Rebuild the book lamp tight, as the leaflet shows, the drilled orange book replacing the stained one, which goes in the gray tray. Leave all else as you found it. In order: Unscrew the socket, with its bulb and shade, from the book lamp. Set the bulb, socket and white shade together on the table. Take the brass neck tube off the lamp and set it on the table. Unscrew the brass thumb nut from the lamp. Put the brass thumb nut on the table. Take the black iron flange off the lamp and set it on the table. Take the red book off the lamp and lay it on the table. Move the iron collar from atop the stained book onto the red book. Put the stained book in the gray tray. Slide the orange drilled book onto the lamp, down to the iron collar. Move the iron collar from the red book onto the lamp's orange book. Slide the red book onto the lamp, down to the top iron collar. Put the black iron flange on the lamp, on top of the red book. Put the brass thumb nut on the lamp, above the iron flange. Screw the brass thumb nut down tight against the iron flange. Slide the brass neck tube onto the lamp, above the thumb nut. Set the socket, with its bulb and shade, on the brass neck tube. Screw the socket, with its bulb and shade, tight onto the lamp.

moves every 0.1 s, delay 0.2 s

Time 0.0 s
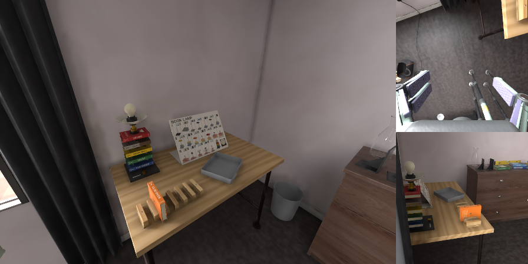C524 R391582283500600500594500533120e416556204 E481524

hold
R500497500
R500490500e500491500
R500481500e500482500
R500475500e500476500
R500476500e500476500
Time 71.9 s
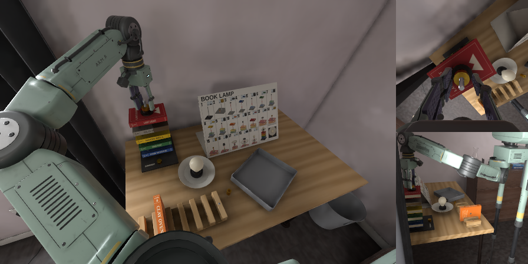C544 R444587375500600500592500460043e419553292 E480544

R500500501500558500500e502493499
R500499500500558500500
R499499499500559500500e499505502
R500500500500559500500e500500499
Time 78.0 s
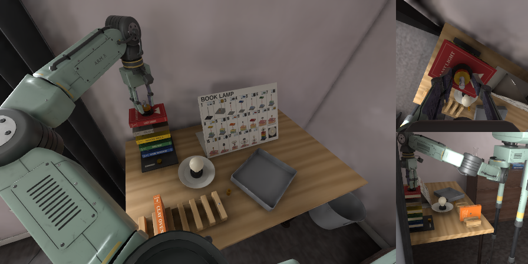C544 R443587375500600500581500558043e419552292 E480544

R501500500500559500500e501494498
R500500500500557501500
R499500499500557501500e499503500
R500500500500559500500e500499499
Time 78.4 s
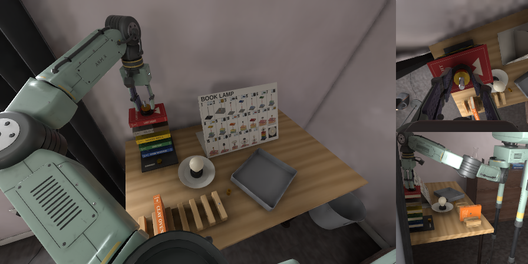C544 R444587375500600500599500490043e419553292 E480544

R500500500500558500500e501494498
R500500500500558500500
R500500500500557500500e499505502
R500500500500558500500e500499500
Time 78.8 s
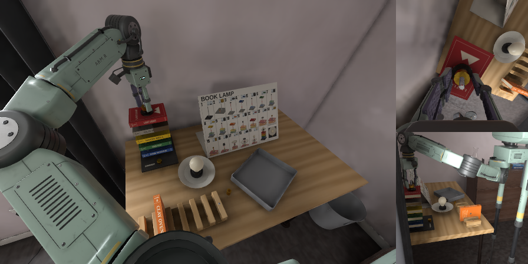C544 R443587375500600500560500420043e419552292 E480544

R500500500500558500500e501494498
R500500500500557500500
R499500500500558500500e499505502
R500500500500558500500e500497498
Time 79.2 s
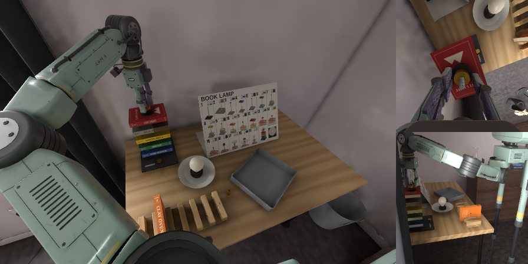C544 R443587375500600500482500402043e419553292 E480544

R500500500500557500496e501494498
R500500500500558500500
R500500500500554500484e499507502
R500500500500534500500
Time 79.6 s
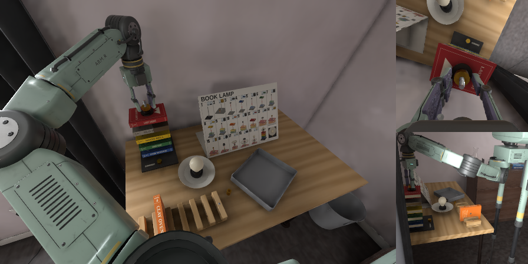C544 R443587375500600500415500447042e419552292 E480544

R500500500500507500500
R500500500500477500500
R500499500500455500500e500493495
R500499500500444500500
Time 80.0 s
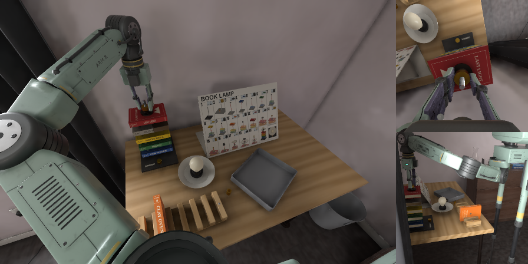C544 R443587375500600500400500493032e419554293 E480544

R500499500500441500500e502488496
R500499500500441500500
R500499500500443500500e502488495
R500499500500443500500
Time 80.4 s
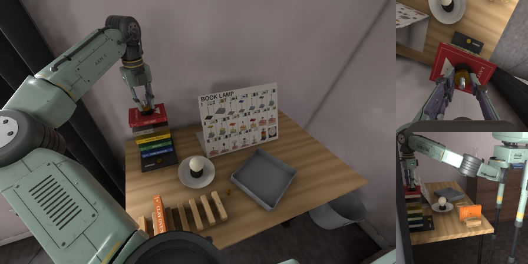C544 R443587375500600500438500422031e419550292 E480544

R500499500500442500500e503487496
R500499500500443500500
R500499500500441500500e505485496
R500499500500442500500
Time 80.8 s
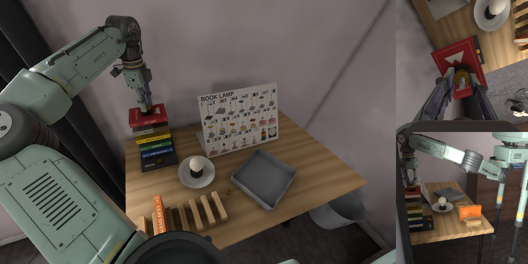C544 R443587375500600500504500400031e420547290 E480544

R500499500500442500500e501497499
R500499500500442500500
R500499500500442500500
R500499500500442500500e500501501
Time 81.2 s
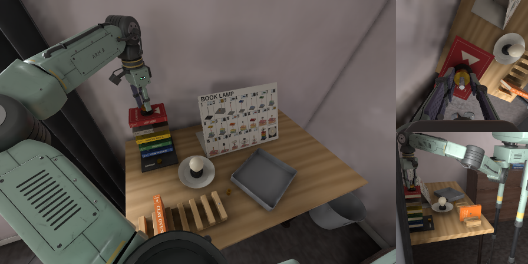C544 R443587375500600500577500436031e421543289 E480544

R500499500499442500500
R500499500500442500500e499504502
R500499500500442500500
R500499500500442500500
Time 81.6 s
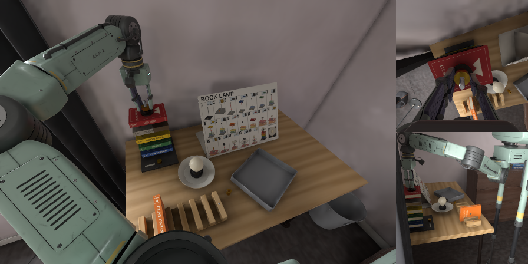C544 R443587375500600500597500524031e421543289 E480544

R500499500500443500500e501499501
R500499500500443500500
R500500500500442500500e499502500
R500500500500441500500
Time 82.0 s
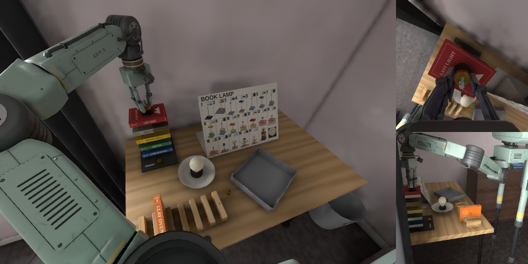C544 R443587375500600500557500582031e421543289 E480544

R500500500500442500500
R500500500500443500500e500500499
R500500500500446500500
R500500500500465500500
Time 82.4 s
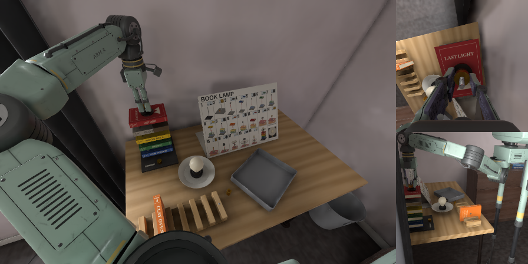C544 R443587375500600500478500597031e422542289 E480544

hold
hold
R500500500500500500500
hold
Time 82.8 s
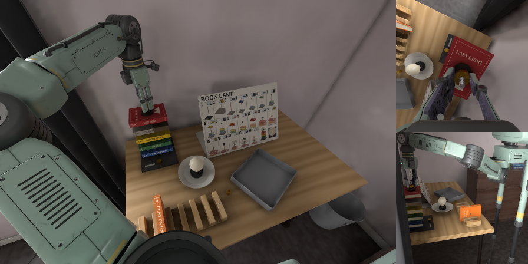C544 R443587375500600500432500574031e422542289 E480544

hold
R500498500
R500496500
R500496500
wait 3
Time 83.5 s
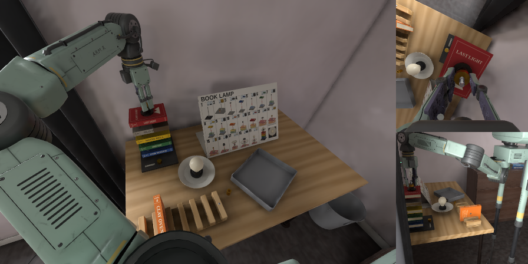C544 R443586375500600500433500574031e422542289 E480544

R500491500
R500482500
R500473500
R502472499500501500500
R511474499500504500500
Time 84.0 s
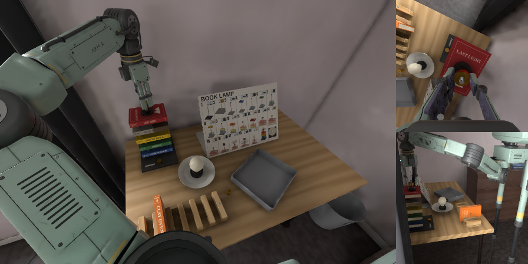C544 R443582375500600500433500574031e423541290 E480544

R522481497500509500500
R537488495500516500500
R548496494500522500500
R554503493500525500500e508499510
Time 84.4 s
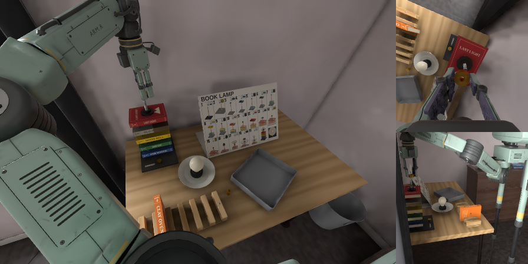C544 R448572375500600500437500578031e426537291 E480544

R553508493500525500500e508501511
R554513493500526499500e508505513
R552519493500525499500e508509516
R549523493500525500500e508511517
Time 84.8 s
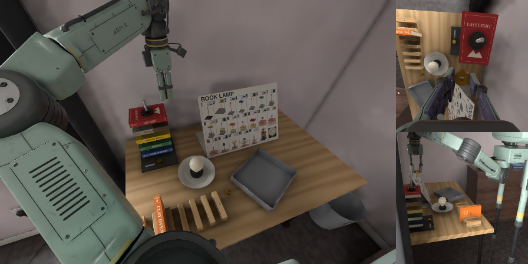C544 R469573372499600500466500594031e429537295 E480544

R550525493500525500500e510513520
R549525493500525499500e512513521
R549526494500525499500e515513522
R547526494500524500500e517513522
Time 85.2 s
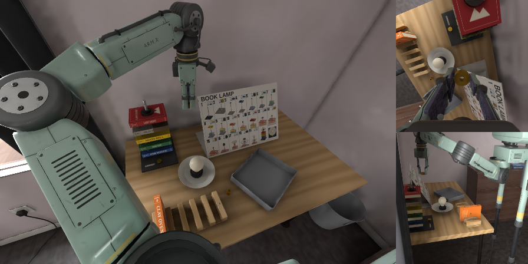C544 R490581369499600500502500600031e433541302 E480544

R549526493500524500500e520514523
R548526493500525500500e522514523
R548526493500525499500e524515523
R548527494500524499500e526516523
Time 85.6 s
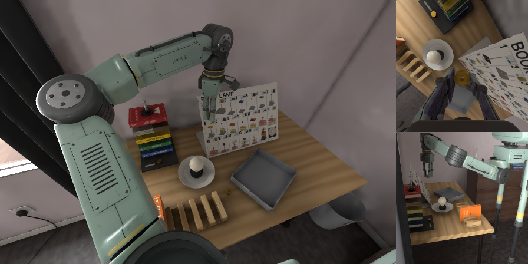C544 R510592367499600500537500593031e440546311 E480544

R547528494500523499500e527517522
R542534494500521500500e527518520
R535540494500518500500e523521517
R526547496500514499500e515524513
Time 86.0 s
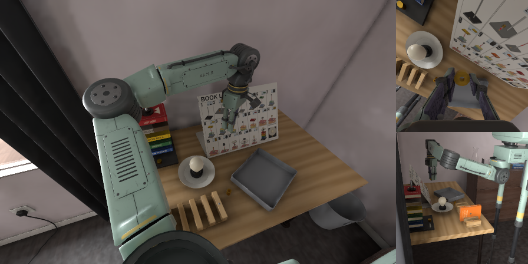C544 R532606364500600500570500572031e454555323 E480544

R518551498500510499500e511526511
R510554499e505528508
R503553500e501526505
R500551500501500500500e498525503
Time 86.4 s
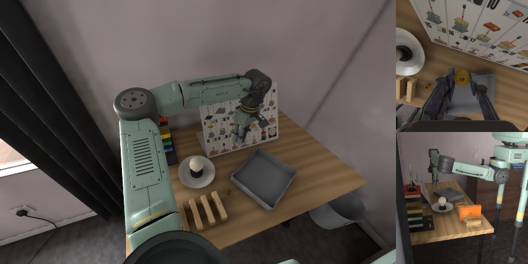C544 R542626362500600499582501557031e459565328 E480544

R500548500e500524503
R500536499e501517502
R500524500
R499514500
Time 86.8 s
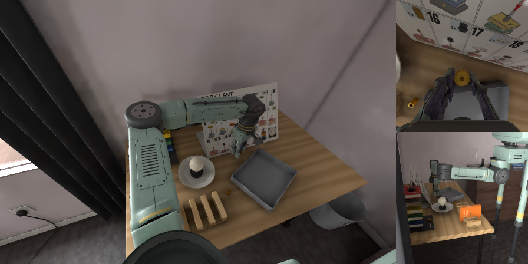C544 R543644362500600500582500557031e459573329 E480544

R499509500
R500505500
hold
R500500500
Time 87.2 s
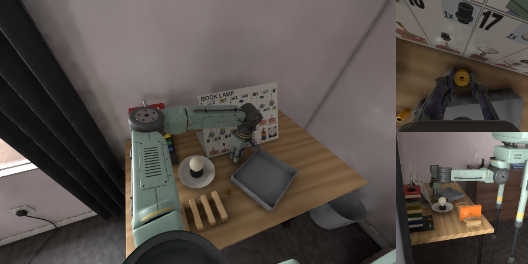C544 R542652362500600500582500557031e460577330 E480544

hold
R500500500500500500513
hold
hold
hold
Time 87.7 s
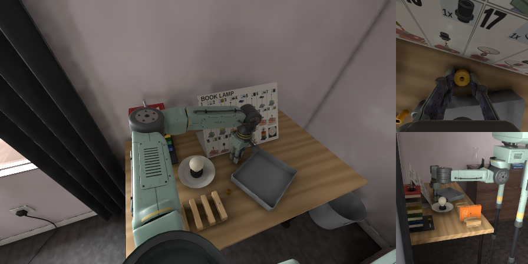C544 R542652362500600500582500557032e460577330 E480544

hold
hold
R500490500
R500478500
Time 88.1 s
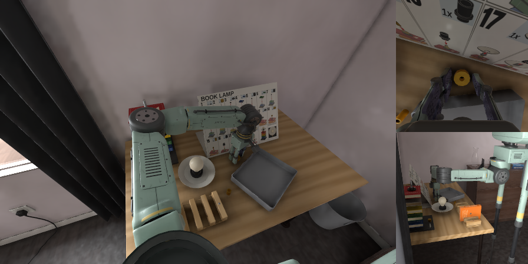C544 R543652362500600500582500557044e460577330 E480544

R500462500e499479498
R499452500e499474497
R500445500e499472496
R499445500e499474495
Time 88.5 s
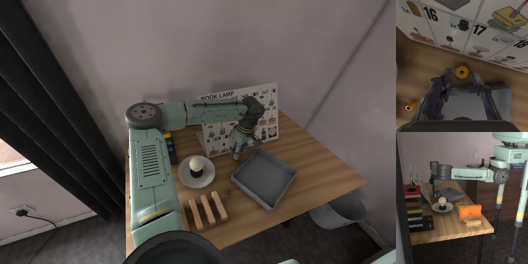C544 R543641362500600500582500557044e459573329 E480544

R494446501499501500500e496474493
R486447502499501500503e492475491
R475453504500502500500e485478488
R466458505500503500500
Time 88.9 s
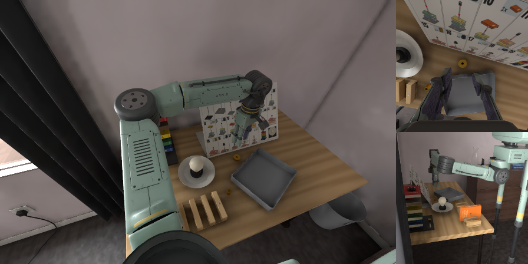C544 R541618362500600500582500557044e458561327 E480544

R458466506499503500500
R453470507499503500500
R450473507500504501500e471491480
R449474507500504501500e473491479
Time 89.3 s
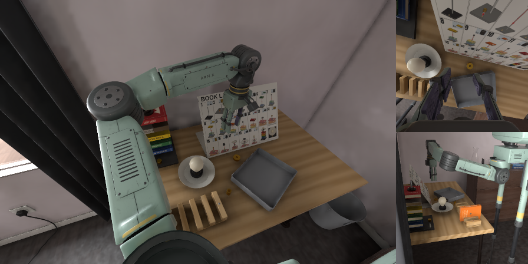C544 R526602364501600500584499554047e450554321 E480544

R450475506500504501500e476492480
R451475507499504500500e478495481
R451475507500504500500e481494482
R450475507500504501503e483494482
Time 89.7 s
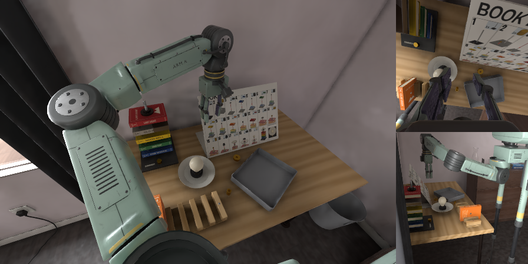C544 R503589367501600500588499548047e436551310 E480544

R449475507500504501500e485494483
R451476507500503501500e488494485
R449478507500503501500e489495486
R448482507500504501500e490496487
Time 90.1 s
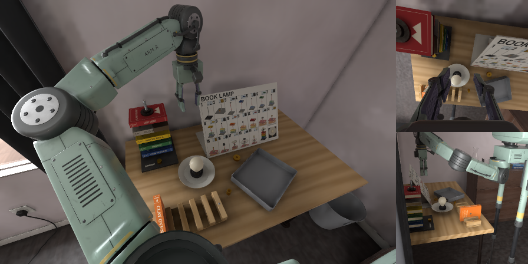C544 R485580370501600500590499543050e431549305 E480544

R445488507500504500500e489499488
R445493508500504500500e489501488
R446497508500504501500e491500489
R449501507500503501500e494492488
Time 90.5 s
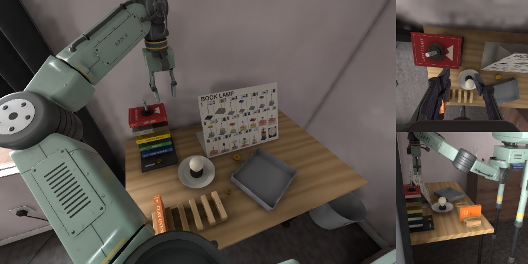C544 R463573372501600500592499538050e426548299 E480544

R463508505500502501500e494495489
R479513503e494501493
R493511502
R498505501
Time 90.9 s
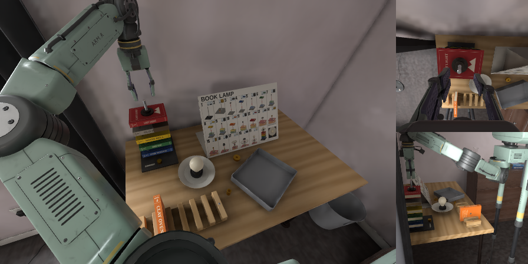C544 R445575375500600500594500535050e423547294 E480544

hold
hold
R500509500500501500497
R500518500500501500491
R500526500
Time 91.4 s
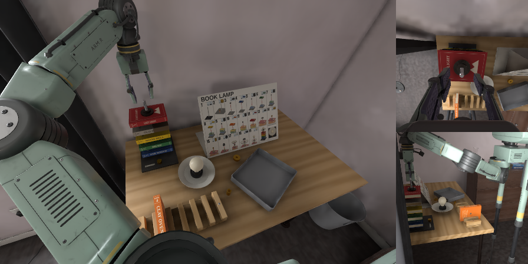C544 R443577375500600500594500535050e422548294 E480544

R500528500500500500491
R500523500e494510496
R500515500
R501507500
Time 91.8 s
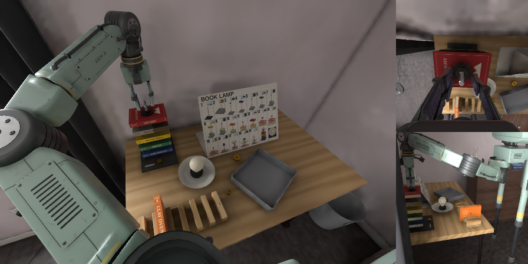C544 R444586375500600500594500534038e419553293 E480544

hold
hold
R500500500500500500485
hold
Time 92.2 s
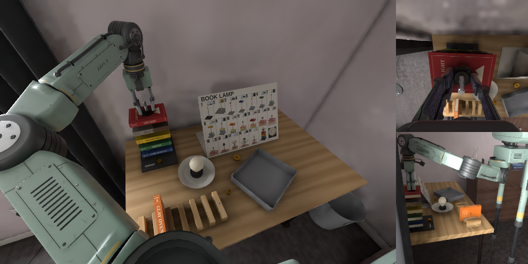C544 R444591375500600500594500534037e418555292 E480544

hold
hold
hold
hold
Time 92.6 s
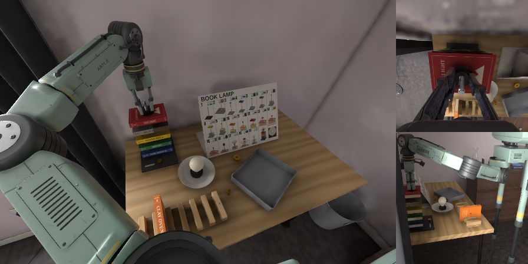C544 R444591375500600500594500534028e418555292 E480544

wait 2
R500492500
R500482500
R500474499
R500471500
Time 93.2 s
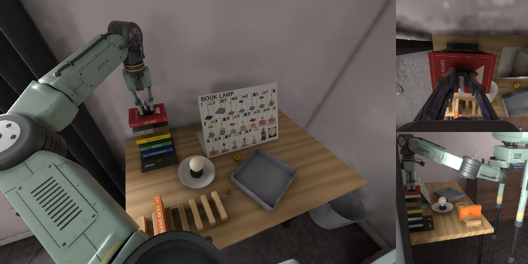C544 R444590375500600500594500534028e418554292 E480544

R500469500e509483502
R502471499e509484501
R511474497e509485501
R522480495500502500500e508489502
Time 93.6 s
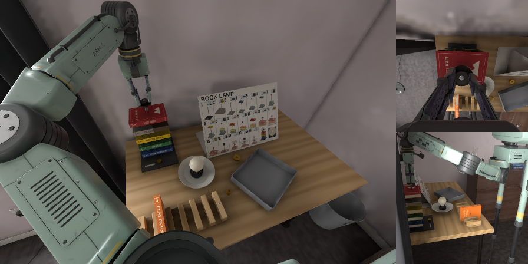C544 R444578375500600500594500534028e421549294 E480544

R536488491500503500500e506492502
R547496487500504500500e505495502
R552504486500504500500e505498504
R553509486500504500500e505500507
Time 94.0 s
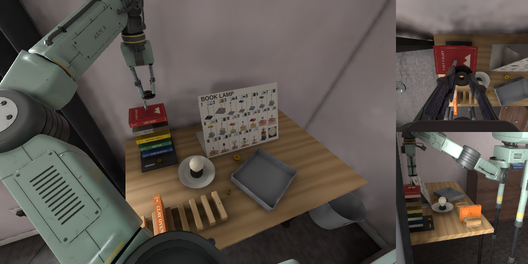C544 R452570373500600500595500532028e424544294 E480544

R550516487500504499500e504504509
R548522487499505499500e504506509
R546527488499505499500
R545530488500504499500
